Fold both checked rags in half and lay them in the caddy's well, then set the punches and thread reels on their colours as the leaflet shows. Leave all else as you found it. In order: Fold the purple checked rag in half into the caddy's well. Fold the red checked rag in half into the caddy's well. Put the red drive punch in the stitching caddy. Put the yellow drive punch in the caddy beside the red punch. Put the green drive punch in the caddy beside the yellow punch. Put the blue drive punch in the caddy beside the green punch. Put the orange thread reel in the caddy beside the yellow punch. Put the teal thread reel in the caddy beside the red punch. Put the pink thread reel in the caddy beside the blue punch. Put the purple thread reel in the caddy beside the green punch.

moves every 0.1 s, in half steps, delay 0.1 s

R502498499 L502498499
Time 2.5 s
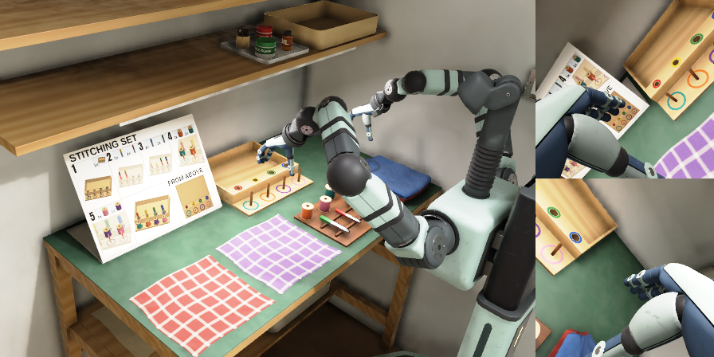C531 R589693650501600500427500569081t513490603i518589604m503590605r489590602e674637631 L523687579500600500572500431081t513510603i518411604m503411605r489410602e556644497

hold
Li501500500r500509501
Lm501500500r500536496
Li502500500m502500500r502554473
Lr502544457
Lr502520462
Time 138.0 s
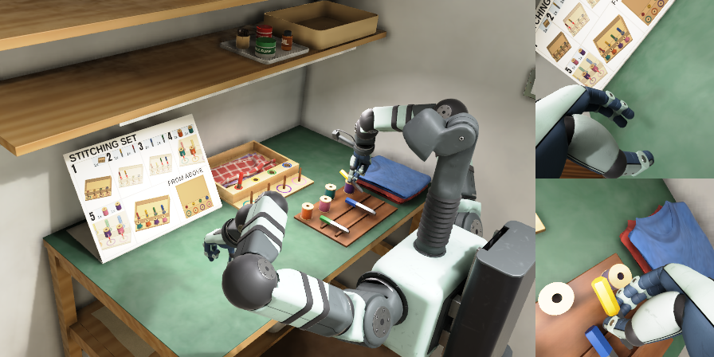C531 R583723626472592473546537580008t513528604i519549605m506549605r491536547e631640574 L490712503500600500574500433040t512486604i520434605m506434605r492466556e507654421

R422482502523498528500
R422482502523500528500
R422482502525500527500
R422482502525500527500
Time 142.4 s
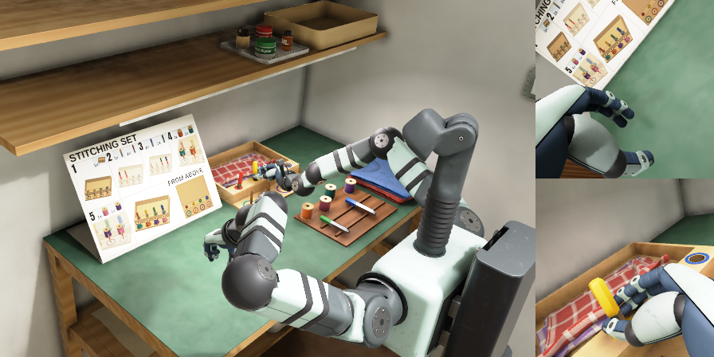C531 R510729633409535522525503597013t512525605i519551605m505551605r491536546e596666581 L490712503500600500574500433040t512486604i520434605m506434605r492466556e507654421

R540470486497500497500t500498500i500502500r500499501
R548466481493500492500t501500500m500501500r500499504
R547474472488500483500t501500500i500502500m500502500r500499505
R544484467481500477500r500500505
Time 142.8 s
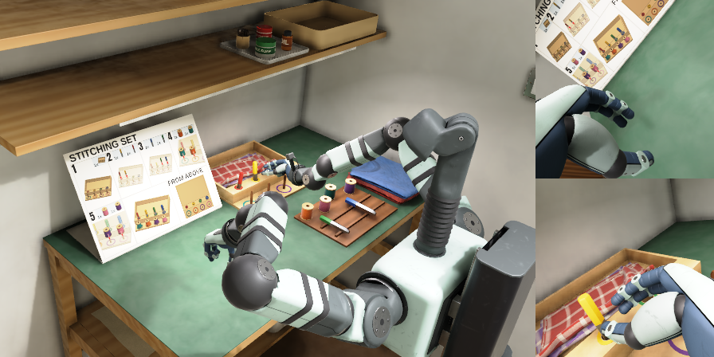C531 R519722630411540521525505597018t512523605i519554605m505554605r491535549e603658581 L491712503500600500574500433040t512486604i520434605m506434605r492466556e507654421

R540490464477500472500r500499505
R538492465477500472500
R538492463477500472500r500499503
R538494465477502472500
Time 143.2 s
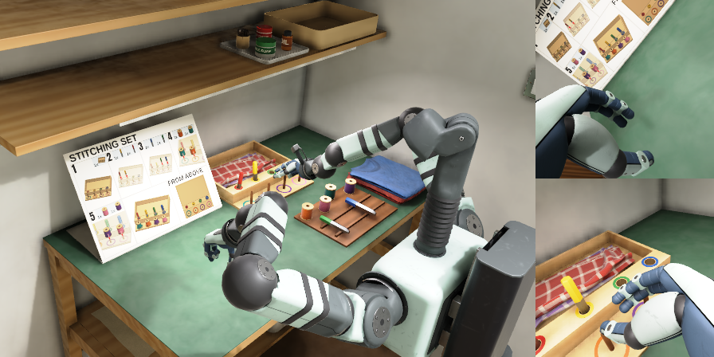C531 R527721622421560513527516595020t513523605i519556605m505556605r491534554e611649578 L491712503500600500574500433040t512486604i520434605m506434605r492466556e507654421

R538494465477502472500
R538494463477500470500
R538494465477500470500
R538494465475500473500
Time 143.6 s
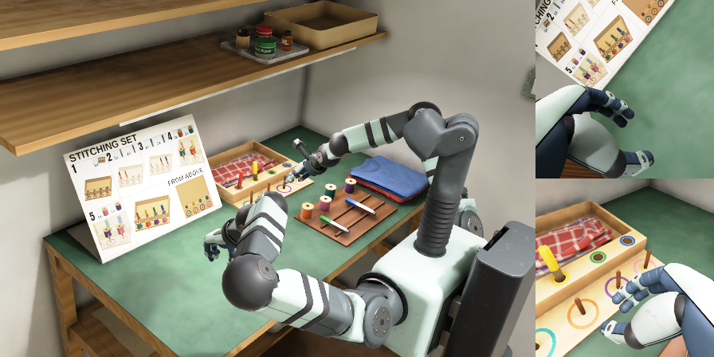C531 R536721614436577502532525591020t513523605i519556605m505556605r491534556e614643573 L491712503500600500574500433040t512486604i520434605m506434605r492466556e507654421

R538494465475500473500
R538494465477500472500
R537494466477500472500
R537496466477500472500
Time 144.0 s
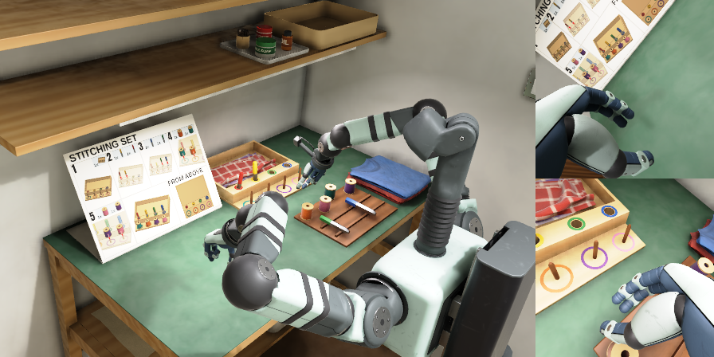C531 R545720606453587487539533586020t513523605i519556605m505556605r491534556e615639569 L491712503500600500574500433040t512486604i520434605m506434605r492466556e507654421

R538496465477500470500
R538494465477500470500
R537496466477500472500
R538498465475500473500
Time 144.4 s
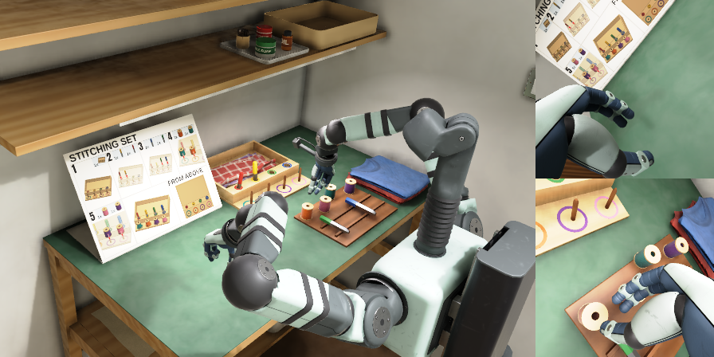C531 R553719598473592472547538579020t513523605i519556605m505556605r491534556e612637565 L491712503500600500574500433040t512486604i520434605m506434605r492466556e507654421

R538498465475500473500
R538498465477500472500
R537498466477500472500
R535502468478500474500
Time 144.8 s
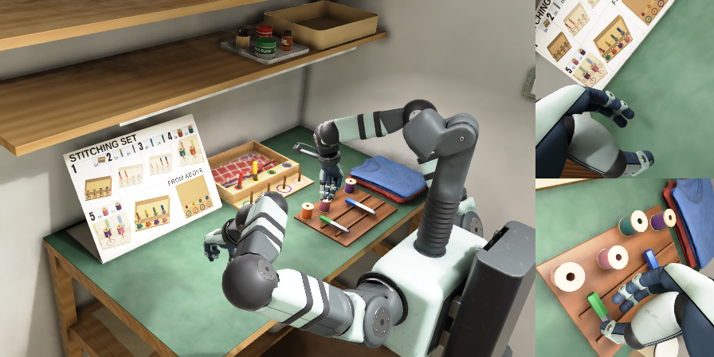C531 R562719590492589456556541572020t513523605i519556605m505556605r491534556e607637561 L491712503500600500574500433040t512486604i520434605m506434605r492466556e507654421

R524518479485500482500
R514532491493500492500
R508526497
hold
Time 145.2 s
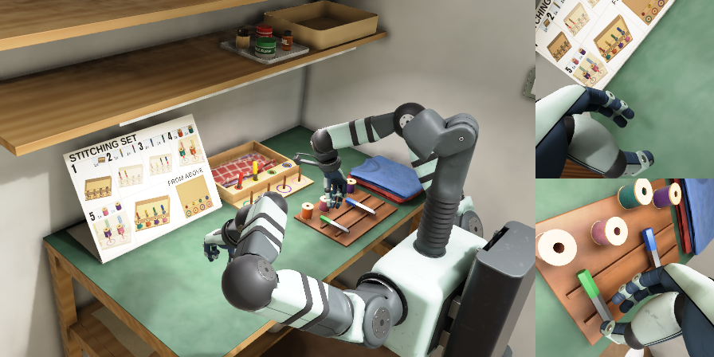C531 R566723586502585447561541568020t513523605i519556605m505556605r491534556e602639560 L490712503500600500574500433040t512486604i520434605m506434605r492466556e507654421

hold
hold
R506510500
R510524499
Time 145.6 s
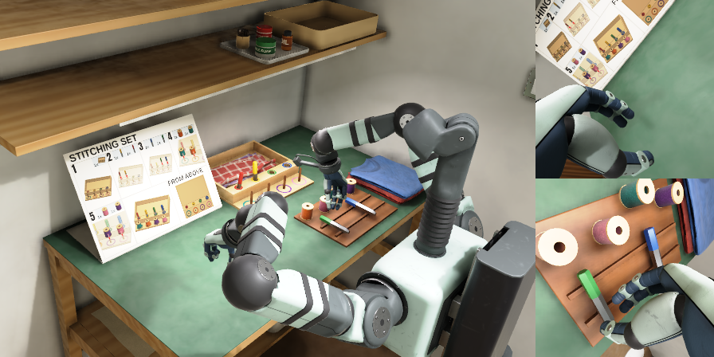C531 R566724586502585448560541568020t513523605i519556605m505556605r491534556e602639561 L490712503500600500574500433040t512486604i520434605m506434605r492466556e507654421

R515538499
R517548500502500499500
R513548500
R506540498
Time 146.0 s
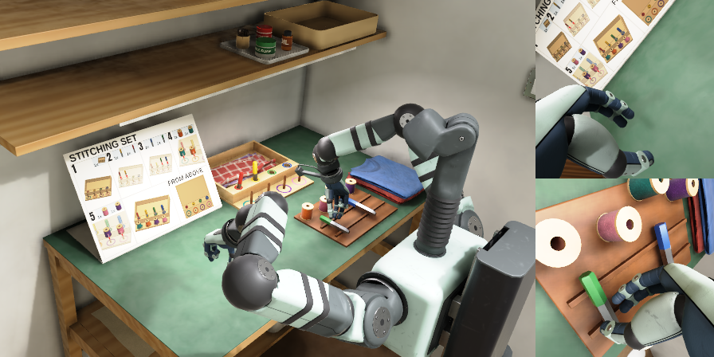C531 R569733586502585448561540569020t513523605i519556605m505556605r491534556e603642565 L491712503500600500574500433040t512486604i520434605m506434605r492466556e507654421

R504528499
R502518499i501500500
R502508499
R502502499
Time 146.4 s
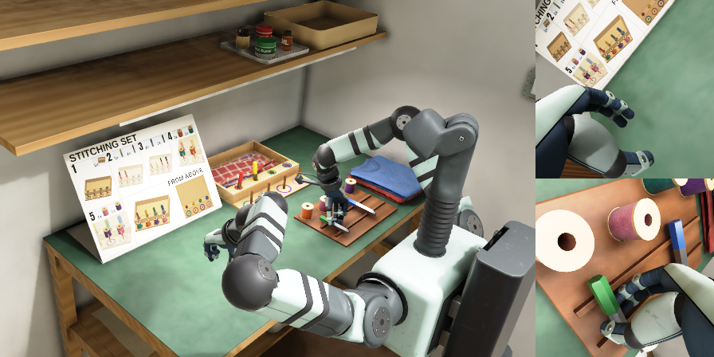C531 R569738586502585448561540569020t513523605i520555605m505556605r491534556e603645569 L491712503500600500574500433040t512486604i520434605m506434605r492466556e507654421

Rt500503500i500500501m500498500
Rt500507500i500497501m500495500
Ri500497501m500495500
Rt500501499i500495500m500494499
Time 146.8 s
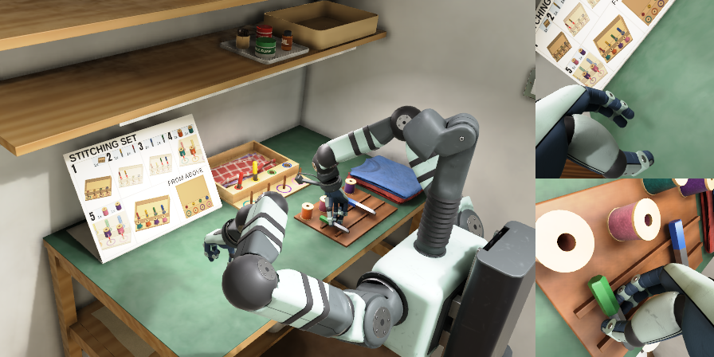C531 R569738586502586448561540569014t513526605i520552605m505553606r491534556e603645569 L491712503500600500574500433040t512486604i520434605m506434605r492466556e507654421

Rt500504499i500499500m500499500
Rt501511497i500497499m500497498r500500499
Rt502519494i499495498m500494497r500500497
Rt502522492i499492497m500492496
hold
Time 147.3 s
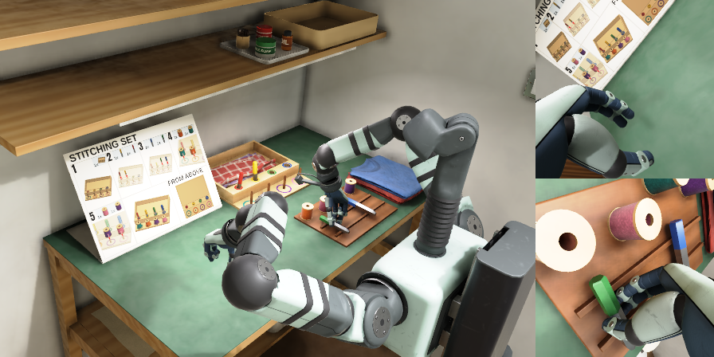C531 R569738586502585448561540569011t512527605i520551605m505551605r491534554e603645569 L490712503500600500574500433040t512486604i520434605m506434605r492466556e507654421

Rt502514496i499494498m500494498r500500498
Rr500500498
Rr500500498
Rt502515495r500500498
R502498499
R504484499503500503500m499494497r500501498
R504464501508500510500
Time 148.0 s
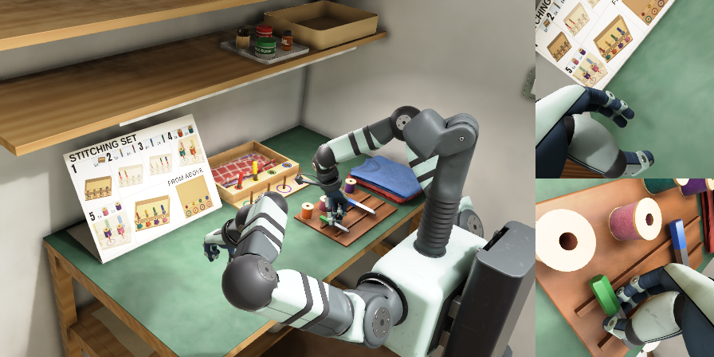C531 R569738586502585448561540569011t512528605i520551605m506551606r491534550e603645569 L490712503500600500574500433040t512486604i520434605m506434605r492466556e507654421

R500446506512500517500
R494436513518500521500i499493497m500493497r500501498e548470491
R482444528521500524500t502516494i499492497m500492497
R473460544522498526500t502518493i499491496m500491496
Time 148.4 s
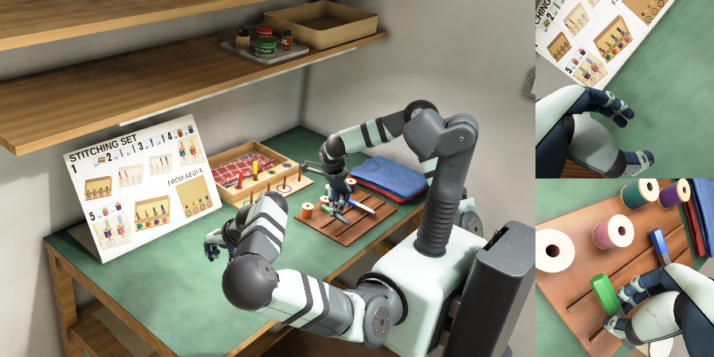C531 R568728587492590456556540572011t513528605i520551605m505552605r491535548e611639567 L491712503500600500574500433040t512486604i520434605m506434605r492466556e507654421

R468470552523498528500t502519493
R468472552523500528500r500501500
R469472549523500528500
R470474551523500528500
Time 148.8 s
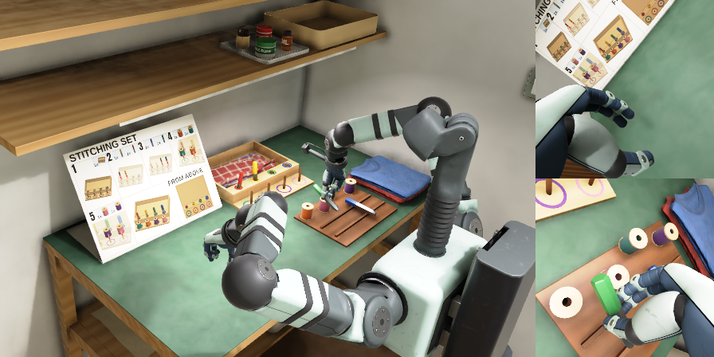C531 R561721598474592471547538579010t513528605i520551605m506552605r491536547e618637567 L490712503500600500574500433040t512486604i520434605m506434605r492466556e507654421

R468476552525500527500
R466478553525498527500
R466480553523498528500
R468482552523500530500
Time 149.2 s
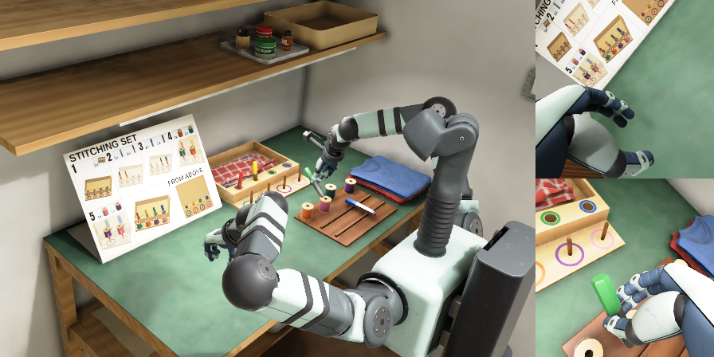C531 R552716610455589487539532586010t513528605i520551605m506552605r491537547e621638570 L491712503500600500574500433040t512486604i520434605m506434605r492466556e507654421

R470484551523500530500
R470486551525500527500
R468486552525500527500
R465488551523498528500
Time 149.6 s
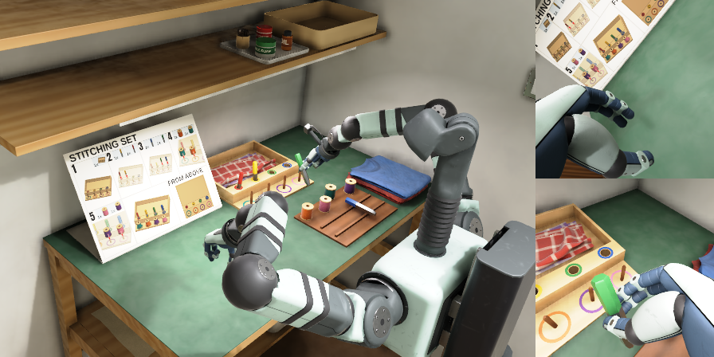C531 R544712623437578502533524591010t513528605i520551605m506552605r491537547e623641574 L491712503500600500574500433040t512486604i520434605m506434605r492466556e507654421

R466490553523498528500
R468492554525500527500
R468492554525500529500
R465494551523498528500
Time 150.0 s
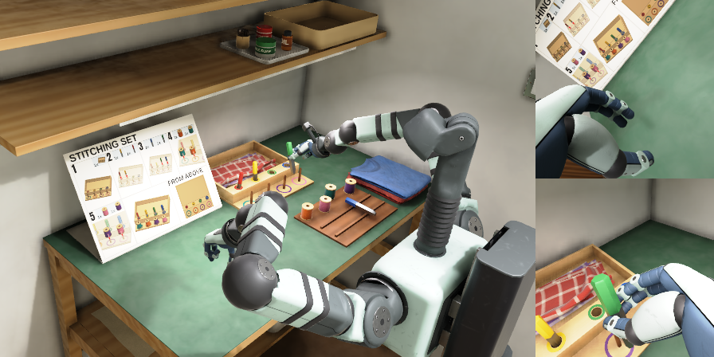C531 R536710635423562513528514595010t513528605i520551605m506552605r491537547e622646579 L491712503500600500574500433040t512486604i520434605m506434605r492466556e507654421

R461500546523498528500
R460506536522500526500
R463512522516500520500
R470514511511498513500
